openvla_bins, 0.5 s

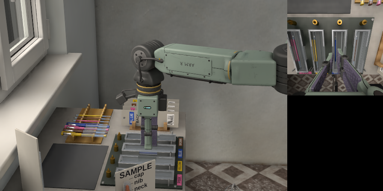R 14 125 1222, 0 92 39, 9 -39 92, 10. Base. Camera 633, 0 -92 -39

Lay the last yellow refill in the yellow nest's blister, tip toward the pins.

104 85 144 115 128 129 21 128 128 128
